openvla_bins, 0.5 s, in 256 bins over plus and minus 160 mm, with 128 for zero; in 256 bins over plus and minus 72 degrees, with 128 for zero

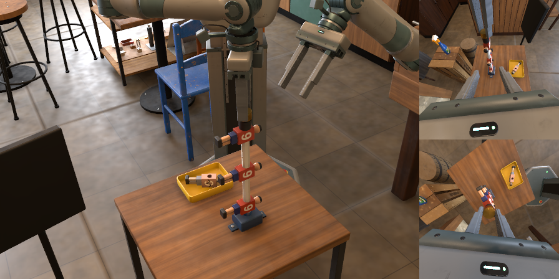R 81 -68 1104, 7 81 58, 19 -58 79, 35. L 215 -131 1191, -51 86 7, -63 -42 65, 60. Base. Camera 978, -6 -80 -59

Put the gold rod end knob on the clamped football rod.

128 128 128 124 84 95 96 128 128 128 128 128 128 120 128 128 128
